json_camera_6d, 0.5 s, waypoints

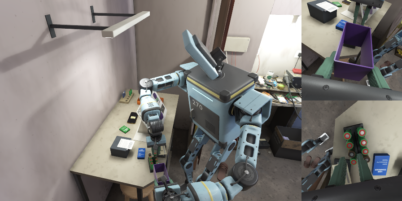R 32 319 1093, 1 84 54, -99 10 -14, 24. L 58 406 895, -16 -5 99, 98 -10 16, 59. Base. Camera 973, -1 -84 -55
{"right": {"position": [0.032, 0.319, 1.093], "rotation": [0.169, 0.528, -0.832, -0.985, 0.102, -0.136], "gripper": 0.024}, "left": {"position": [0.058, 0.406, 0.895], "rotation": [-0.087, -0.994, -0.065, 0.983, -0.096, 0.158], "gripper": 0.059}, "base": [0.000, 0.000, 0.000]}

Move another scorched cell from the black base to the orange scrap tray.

{"right": {"position": [0.032, 0.353, 1.117], "rotation": [0.160, 0.528, -0.834, -0.987, 0.105, -0.123], "gripper": 0.024}, "left": {"position": [0.058, 0.406, 0.895], "rotation": [-0.087, -0.994, -0.066, 0.983, -0.097, 0.158], "gripper": 0.050}, "base": [0.000, 0.000, 0.000]}
